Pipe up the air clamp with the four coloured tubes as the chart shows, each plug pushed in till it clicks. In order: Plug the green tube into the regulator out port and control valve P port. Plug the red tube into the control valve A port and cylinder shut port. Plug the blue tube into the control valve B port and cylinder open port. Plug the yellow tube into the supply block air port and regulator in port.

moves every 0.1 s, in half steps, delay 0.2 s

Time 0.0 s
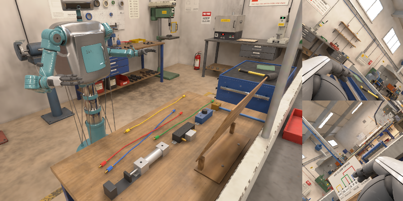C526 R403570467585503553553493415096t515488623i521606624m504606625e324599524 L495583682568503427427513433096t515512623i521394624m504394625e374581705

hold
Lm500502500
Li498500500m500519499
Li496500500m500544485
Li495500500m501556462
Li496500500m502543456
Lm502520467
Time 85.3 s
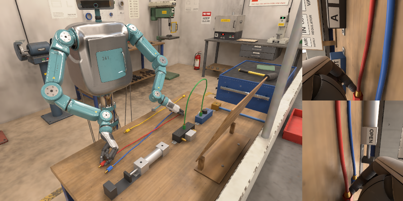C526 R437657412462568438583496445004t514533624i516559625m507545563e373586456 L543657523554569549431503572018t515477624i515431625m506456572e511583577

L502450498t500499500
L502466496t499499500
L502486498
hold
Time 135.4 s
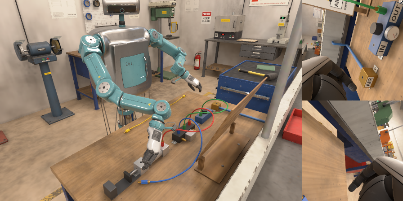C526 R487632382453587488501488401018t515524624i516571626m507543574e445582446 L576627551541581541427503568018t515476624i515429625m506457574e551579620

R500538500e502558504 L500538500e486560502
R500534500e501558506 L500536500e484562502
R500522500e501556506 L500524500e482560502
Re501534506 Le482542502
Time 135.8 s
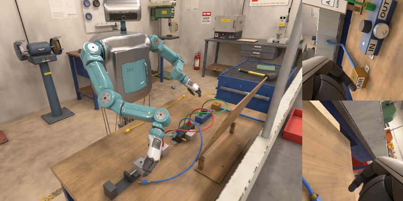C526 R487641382453587488502488401018t515524624i516571626m507543574e445594447 L576636551542581541427504568018t515476624i515429625m506457574e548591620

hold
hold
hold
hold
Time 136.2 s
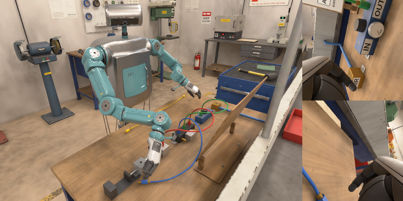C526 R487643382453587488502487401018t515524624i516571626m507543574e445602448 L576639551542581540427504568018t515476624i515429625m506457574e545600621

R500512502498498498500t501503500i500496499
R499522506494494497500t501504499i500494498
R499540508490488495500t500502500i499497500
R499550506487486493500t500503499i500497499
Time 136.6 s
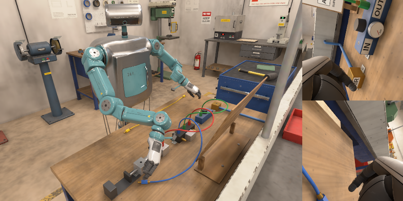C526 R487644382453588487502487401017t515524624i516570626m507543574e445602449 L576639551542581541427504568018t515476624i515429625m506457574e545600621

R500546504490490495500t501508498i501492498m500500498
R500532502t500501500i500498500m499500500
R500522502t501505499i501495499m500500499
R500514500t499495501i499505501m500500502
